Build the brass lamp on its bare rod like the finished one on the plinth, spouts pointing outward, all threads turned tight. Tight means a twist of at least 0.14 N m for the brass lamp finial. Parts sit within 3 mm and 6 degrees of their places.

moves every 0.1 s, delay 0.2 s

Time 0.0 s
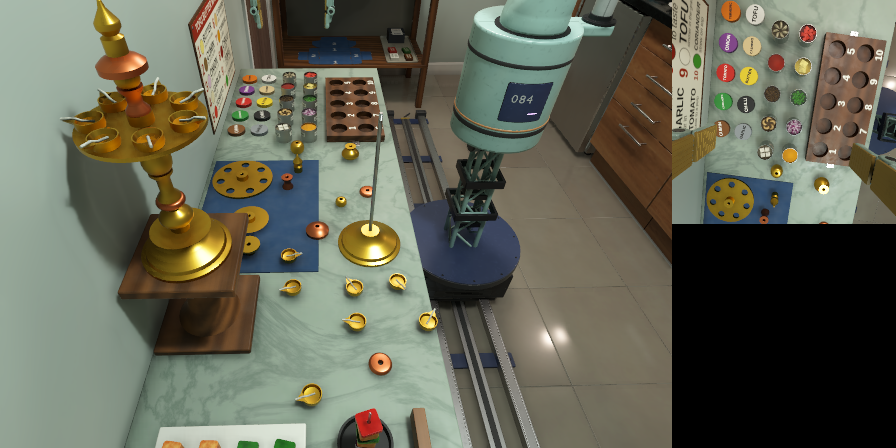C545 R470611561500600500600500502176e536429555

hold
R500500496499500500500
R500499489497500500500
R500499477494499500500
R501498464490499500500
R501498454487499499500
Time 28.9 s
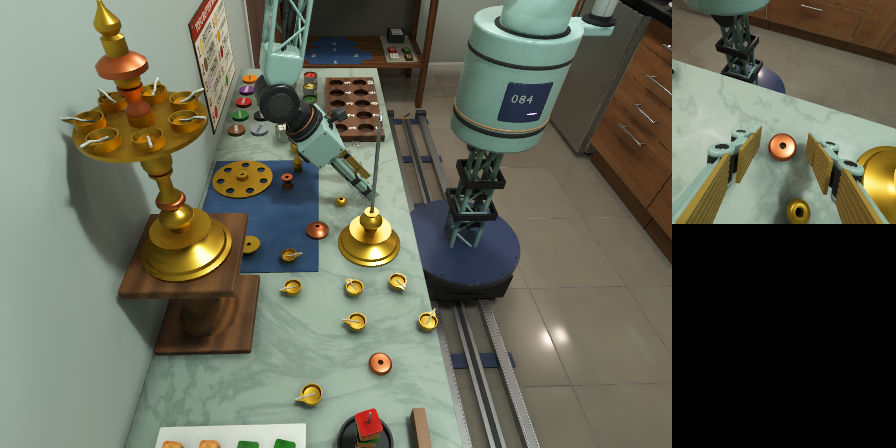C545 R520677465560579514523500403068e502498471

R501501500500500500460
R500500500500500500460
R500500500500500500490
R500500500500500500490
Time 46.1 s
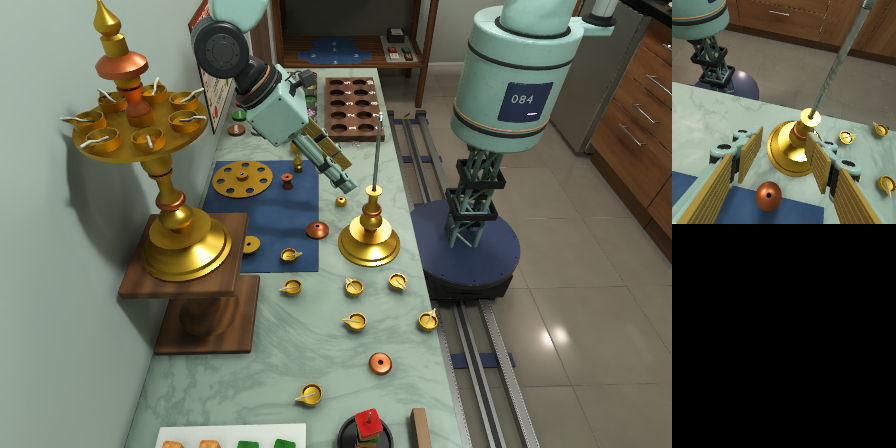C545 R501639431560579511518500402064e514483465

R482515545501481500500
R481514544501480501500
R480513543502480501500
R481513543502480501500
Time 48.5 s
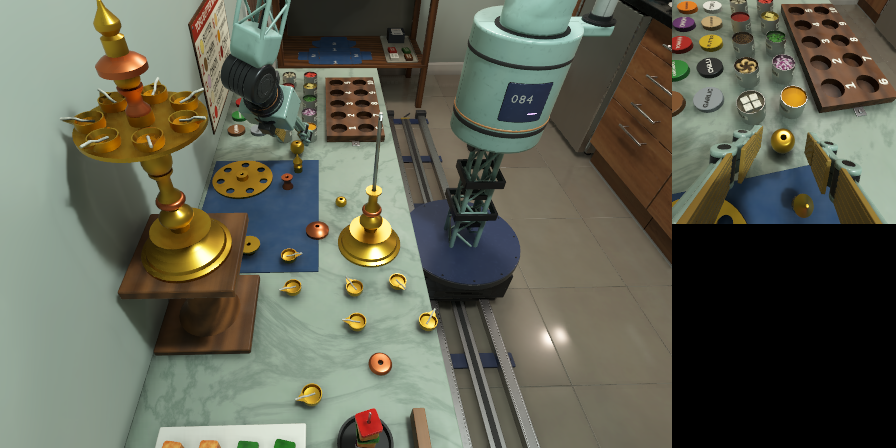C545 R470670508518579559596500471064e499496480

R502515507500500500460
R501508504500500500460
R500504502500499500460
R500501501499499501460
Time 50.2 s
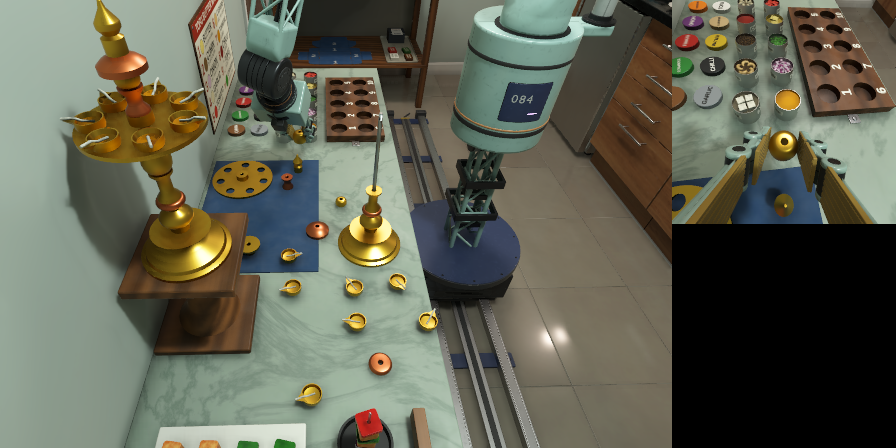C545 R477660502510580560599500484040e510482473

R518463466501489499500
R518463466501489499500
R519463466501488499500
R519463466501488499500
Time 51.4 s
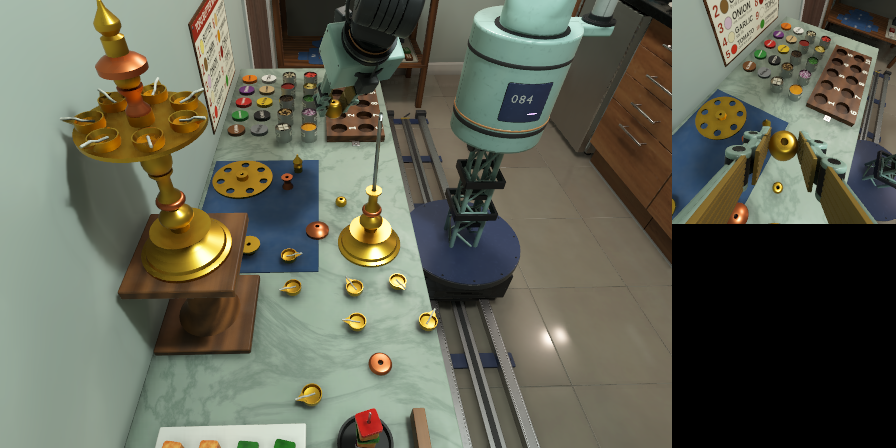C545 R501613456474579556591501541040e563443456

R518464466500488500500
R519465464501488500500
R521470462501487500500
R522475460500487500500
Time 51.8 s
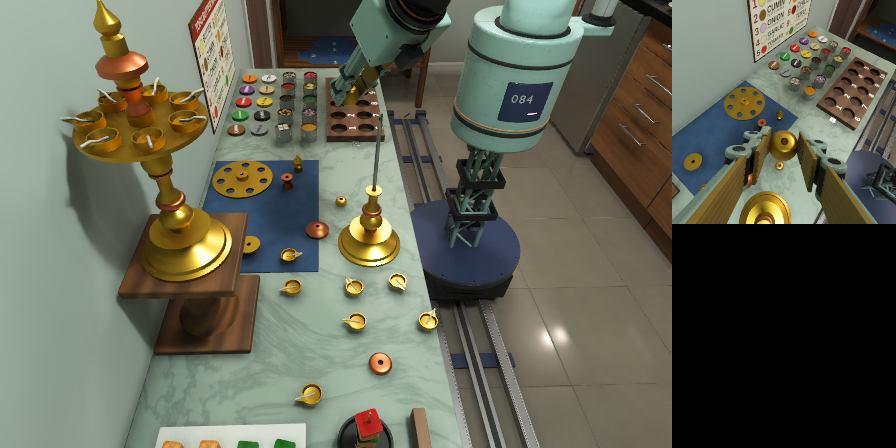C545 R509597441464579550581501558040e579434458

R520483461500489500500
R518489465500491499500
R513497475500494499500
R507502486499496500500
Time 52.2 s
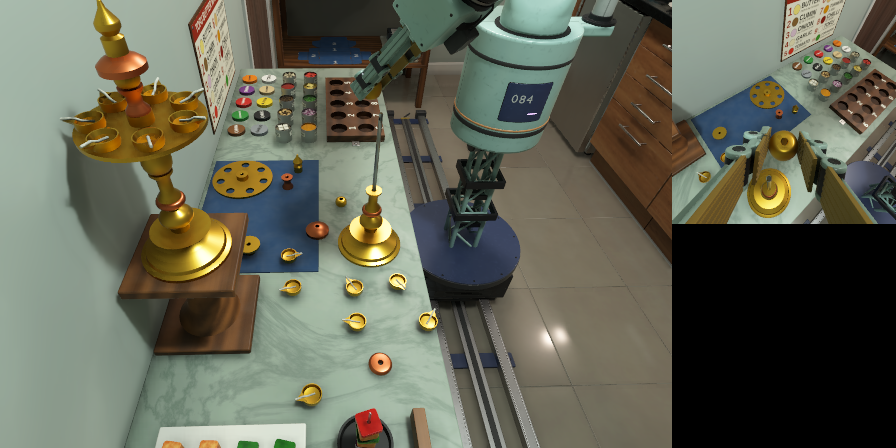C545 R517588426456579544570500571040e588431457

R502504494
hold
R500499500
hold
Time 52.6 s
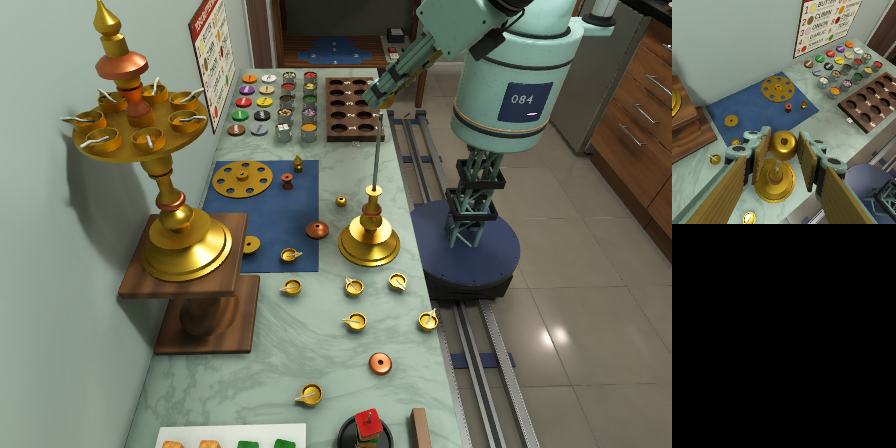C545 R521588419453579540565500576040e592431455

hold
R500503500500500499500
R499506500499500499500
R498508500
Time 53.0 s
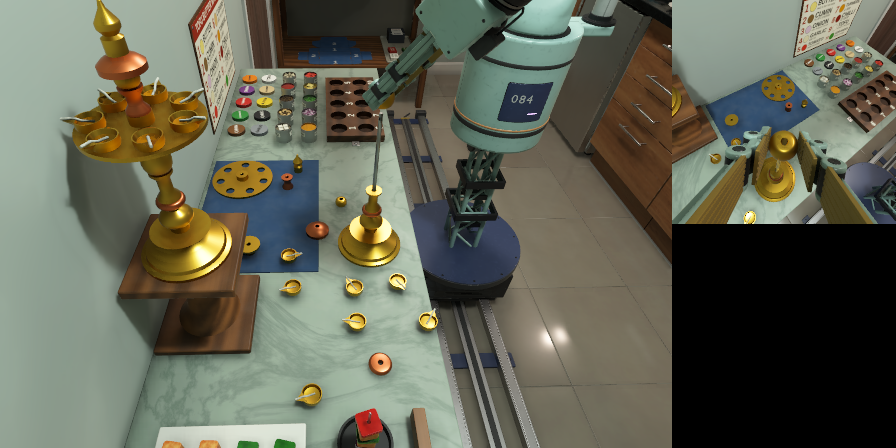C545 R521588419454579540566500576040e592431455

R500507500
R500507500
R500508500
R500514500
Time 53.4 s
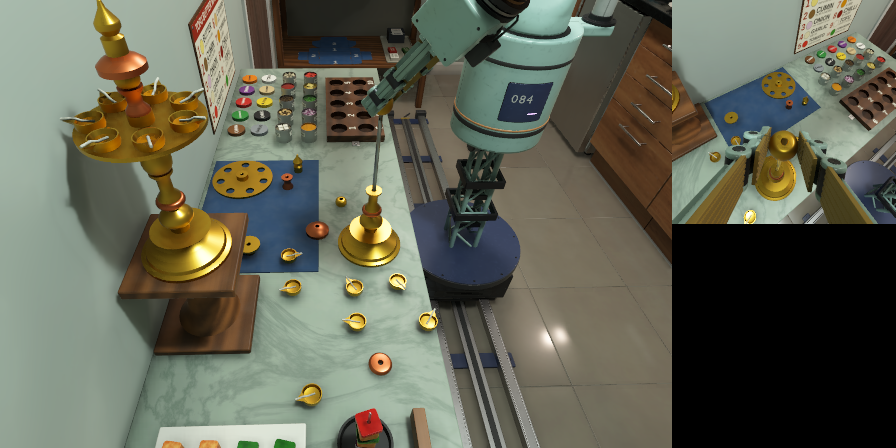C545 R521591418454580539566500576040e590433453

R501521500
R500533500
R500542500
R500548500
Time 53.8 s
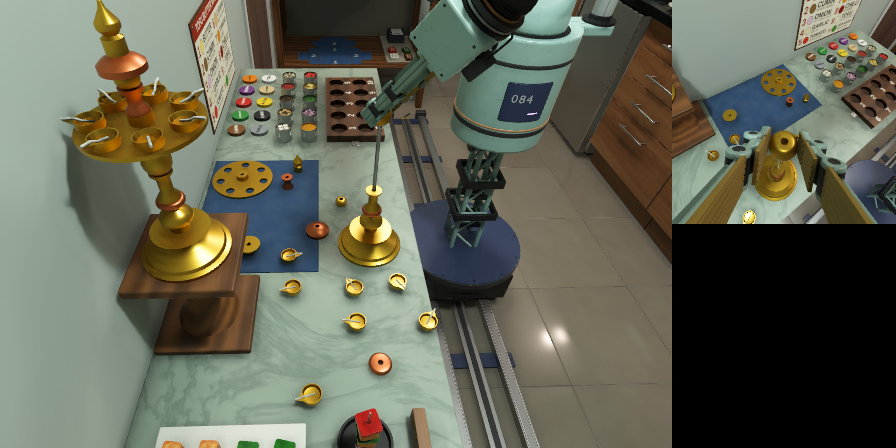C545 R521599419455580540566500575040e588438447

R500549500499499499500
R501548499
R501545500
R501535500
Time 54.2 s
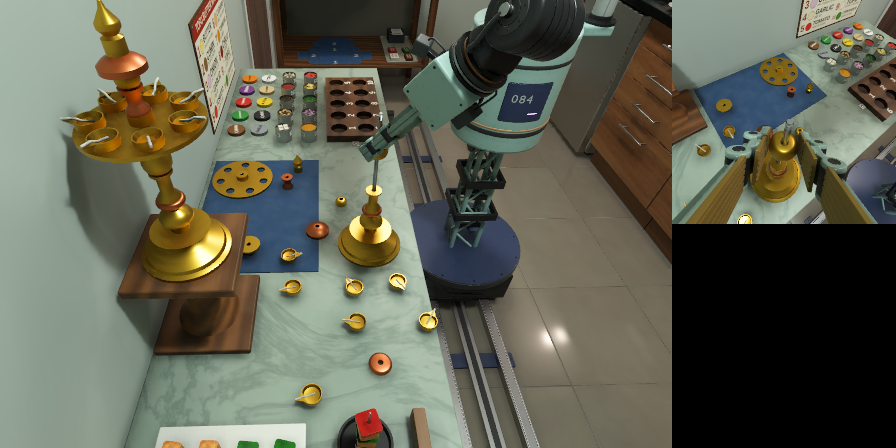C545 R520620419454580540566499576040e582451435

R500524500
R500514500
R500509500499500500518
R500504500
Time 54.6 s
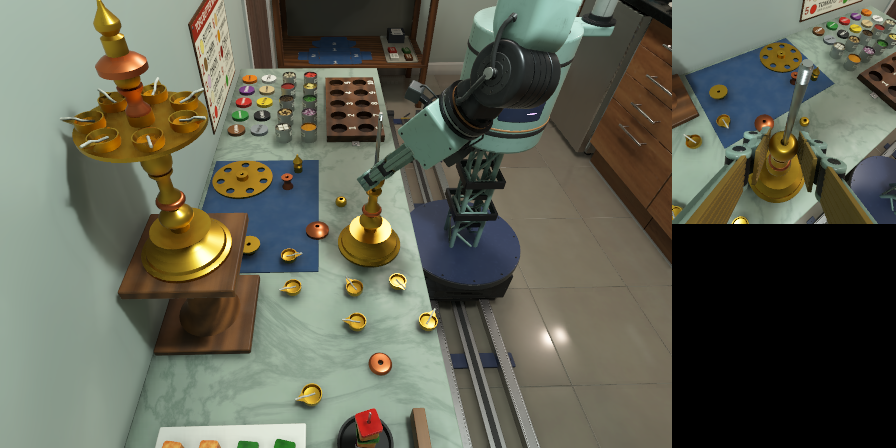C545 R521635419455580540565500576040e579460429

hold
hold
R500500500
hold
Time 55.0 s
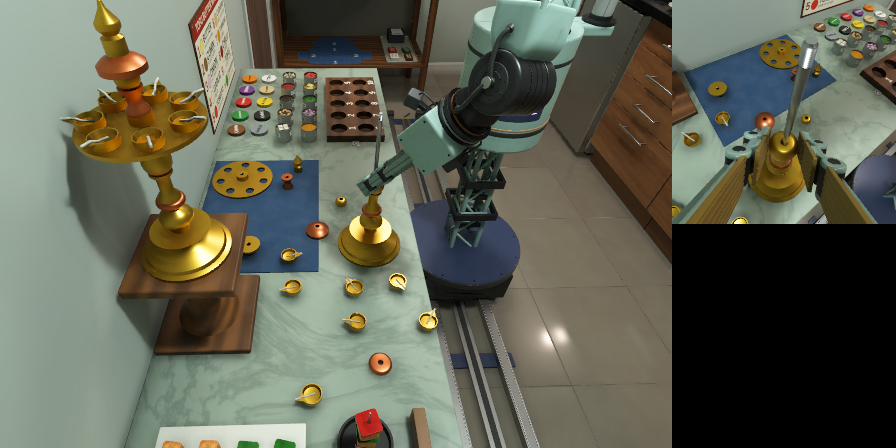C545 R521636419454580539565500576045e579461429

hold
hold
R506496496
R512494490500498500500
R520496483500495500500
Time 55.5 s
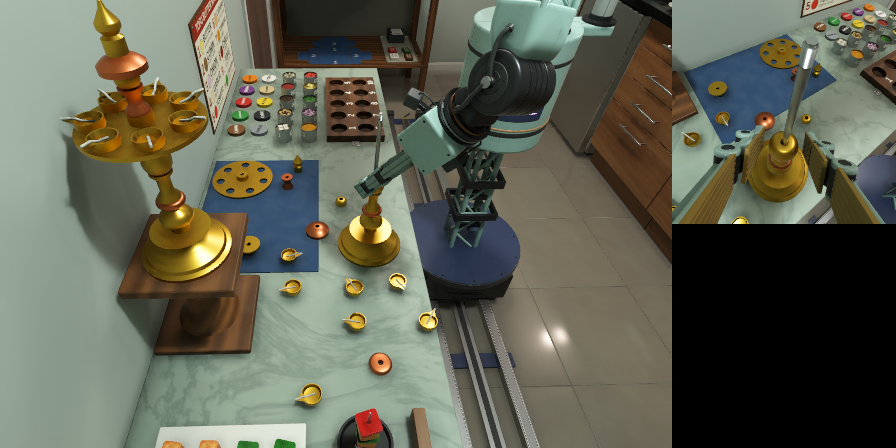C545 R521636418455580539565500576058e580460429

R524502478501492500508
R522509473501489500500
R515513469500486500500
R504515463500484500500
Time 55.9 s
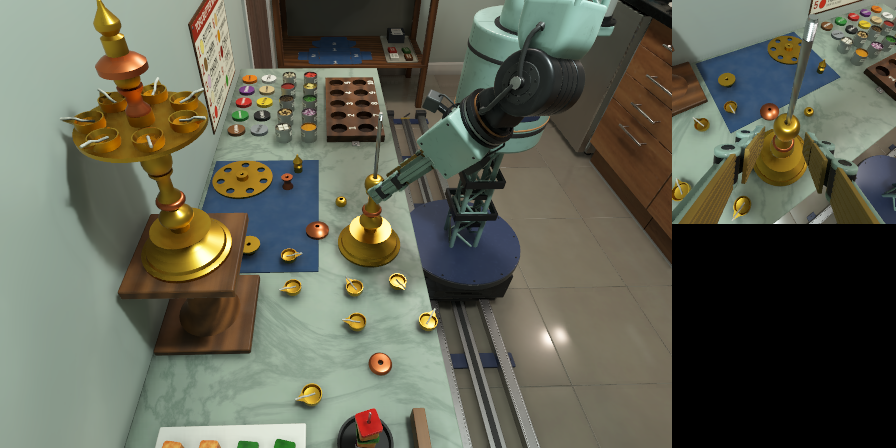C545 R529636410451580535558500581062e589461424

R498516458499482500500
R497518455499481500500
R498517456499480500500
R499518455498480500500
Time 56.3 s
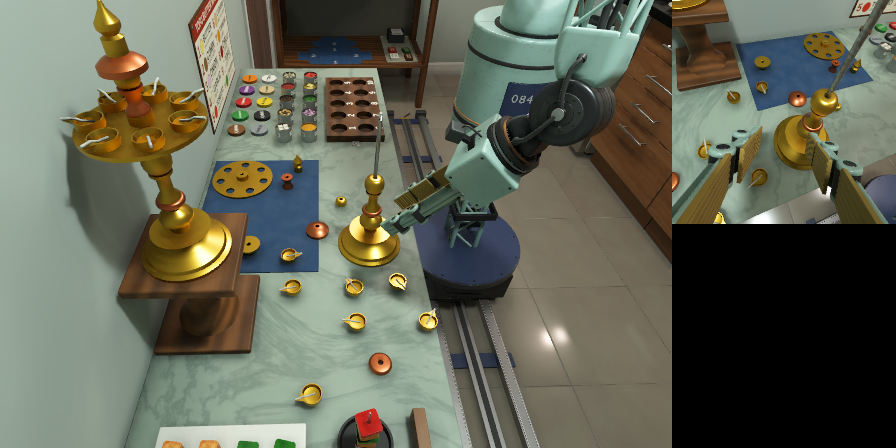C545 R531642394444579523537499593066e593468418

R498518455498480500500
R498518454498480500500
R497517454498480500500
R497518455497480500500
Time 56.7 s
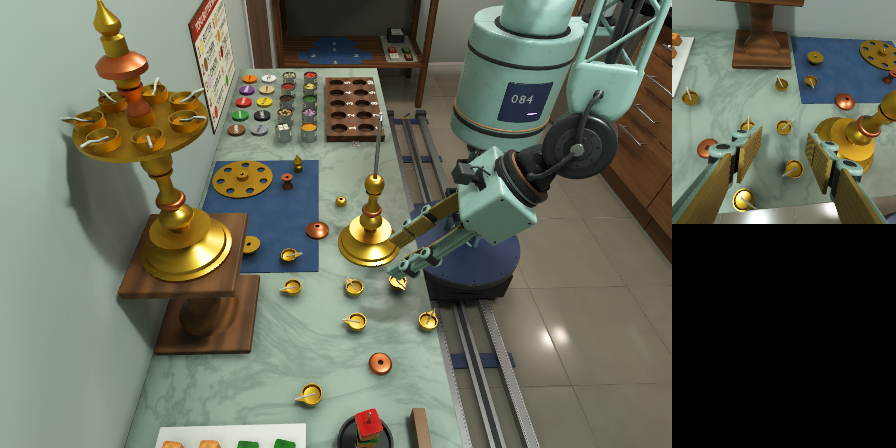C545 R531649377440579509513498599066e594474413

R497518455497480500500
R497518458498481500500
R497517462498483500500
R495515474497488500500
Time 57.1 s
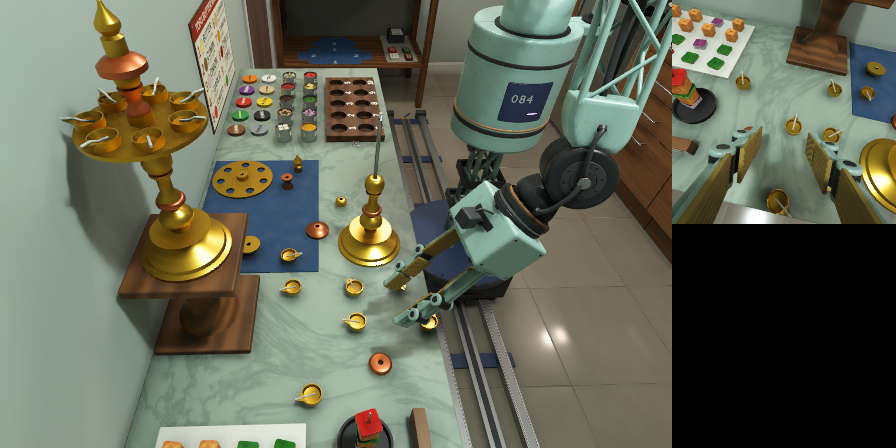C545 R530658355440579490482498598066e593484407

R494512486498493500500
R496506494
R498502498
hold
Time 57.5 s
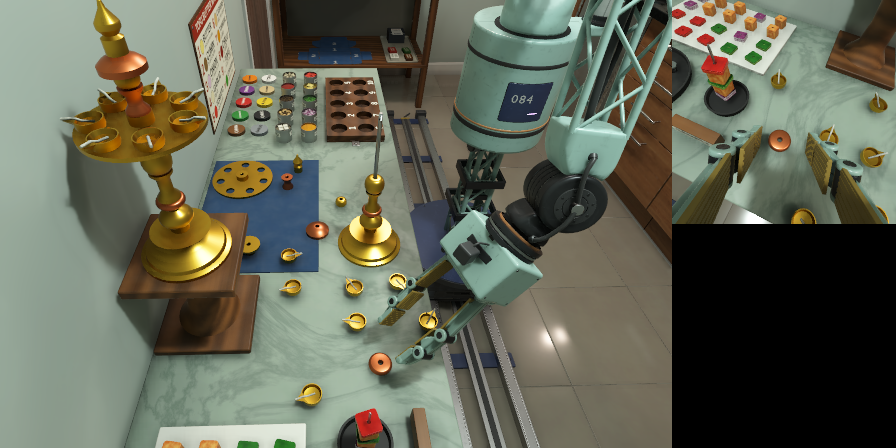C545 R528665345441579482468498595066e591489405

hold
R497506498
R494513497
R489522496
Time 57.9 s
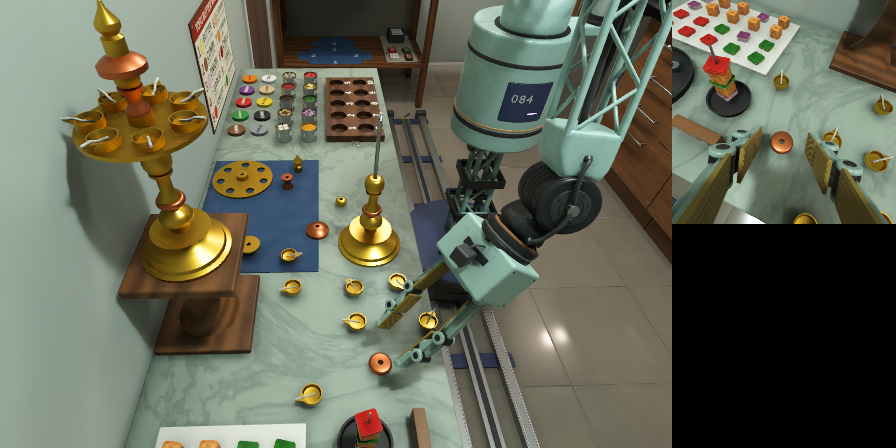C545 R527665345442579480467499595066e590490405

R487525496
R489523496
R492515497499499500460
R496507499499499500460
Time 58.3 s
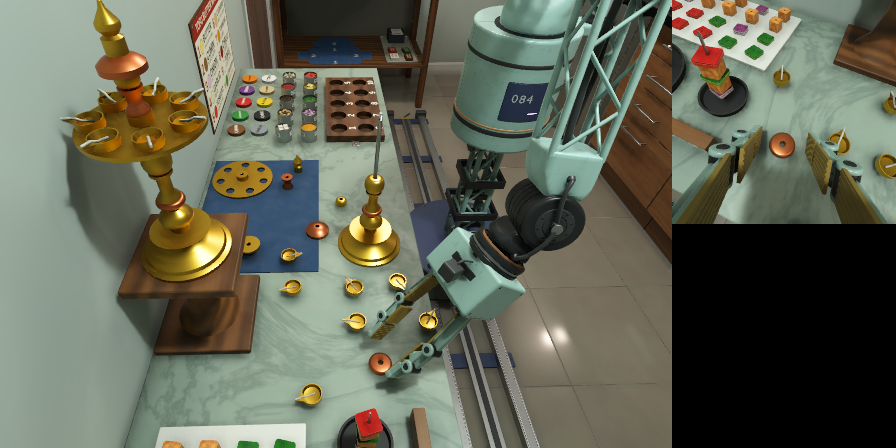C545 R523675343442579481468499595066e586500402

R498503499499500500460
R500501499499500500460
R500500500500500500460
R500500500500500500490
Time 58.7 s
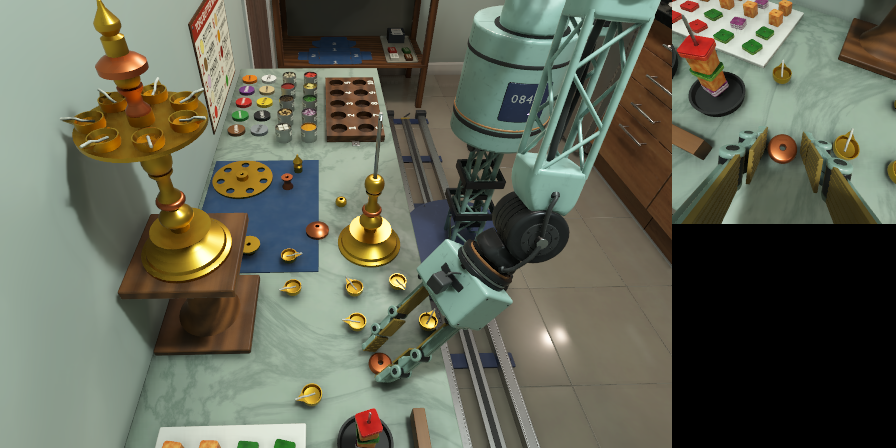C545 R521678342442579480468500595043e585502402

R500500500500500500490
R500500500500500500490
hold
hold
hold
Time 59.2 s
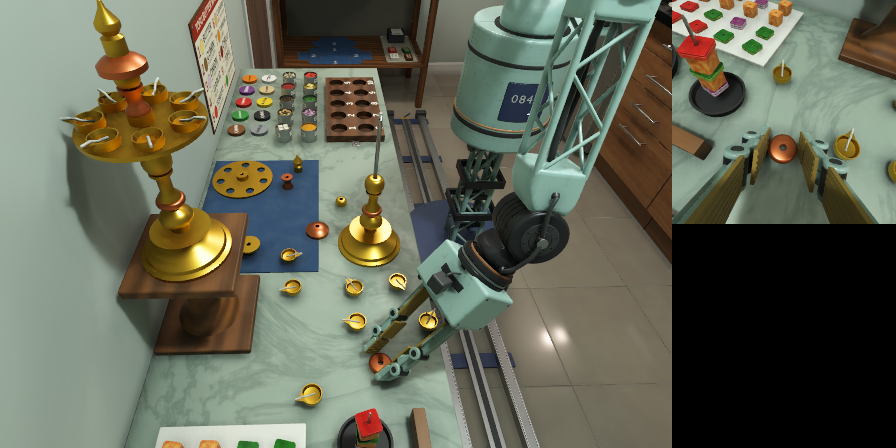C545 R521678343442579480467500595043e585502402

R500492501
R500482503
R500469510
R499460519
R499455526
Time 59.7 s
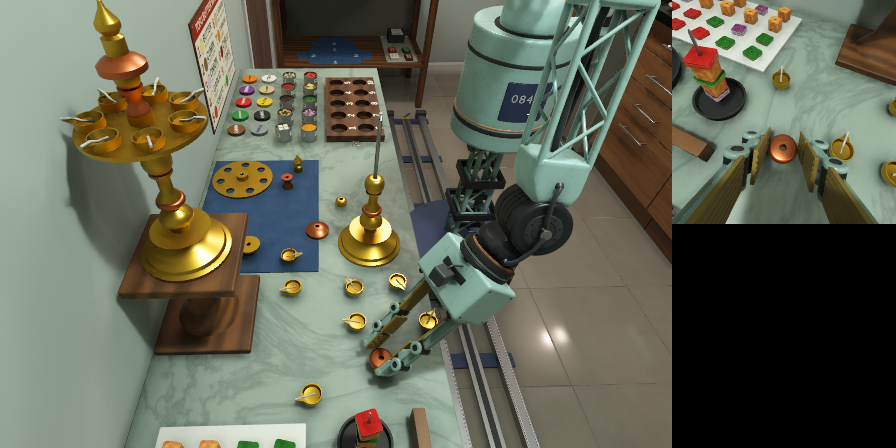C545 R521670344442579480467500594043e585495405

R499455531
R498456533
R498455533
R498455533
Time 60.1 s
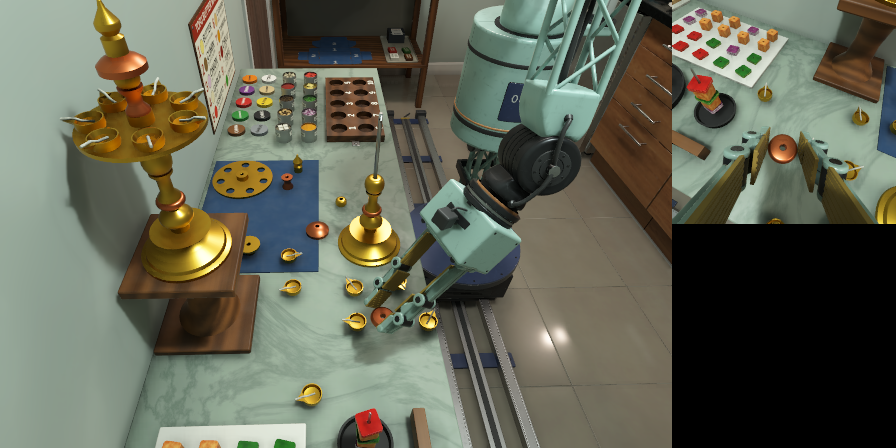C545 R521653355442579478466501594043e585479413

R499455533
R498456533
R498456534
R498457535
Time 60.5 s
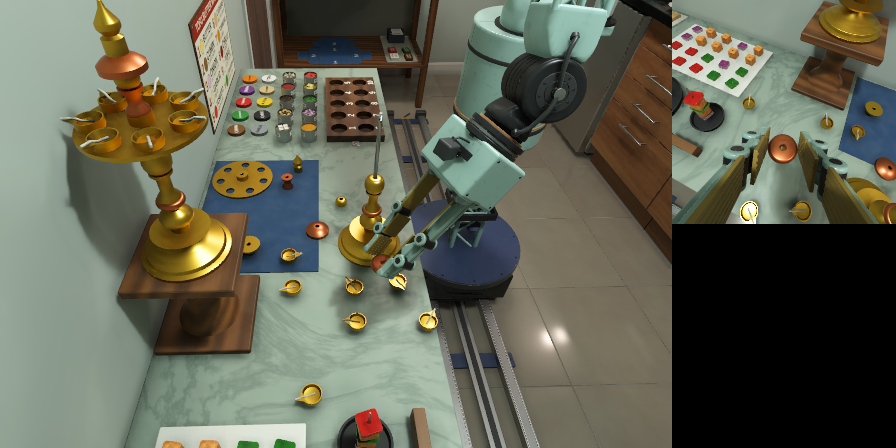C545 R521631371442579479466501594043e586455430

R499457535
R499457535
R498457535
R498456535501500500500
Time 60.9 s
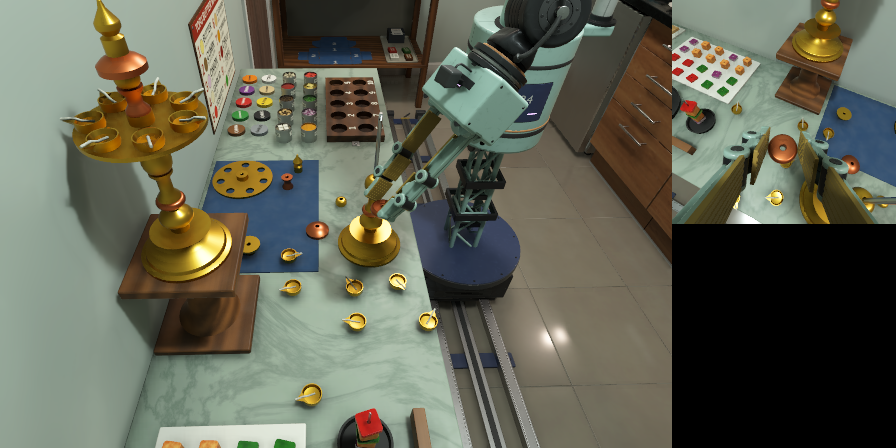C545 R521612386442579479466501594043e589438448

R499457534
R499461537
R500467540
R500477542
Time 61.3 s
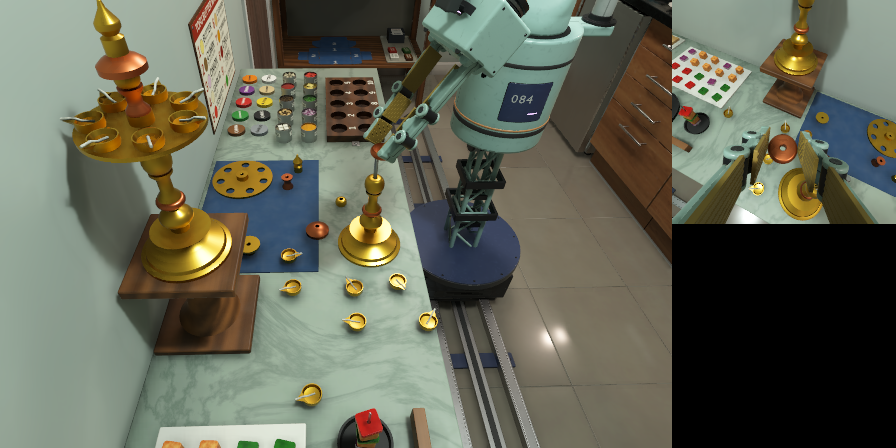C545 R520594401443579478466501594043e594422468

R500486541
R500496531501502501500
R501503519
R500504507
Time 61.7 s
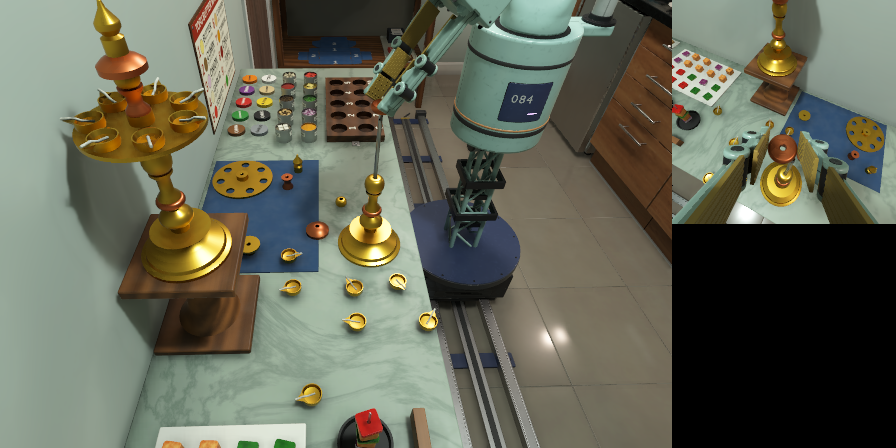C545 R521587418442579478466501594043e596415482

R500502502
hold
hold
R499504500500500499500
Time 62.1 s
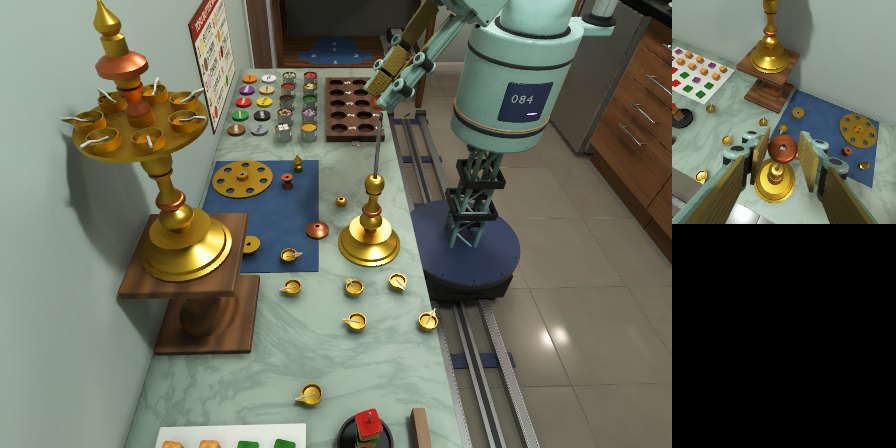C545 R521588420442579480467500594043e596415481

R498507500
R498509500
R500508500
R500508500
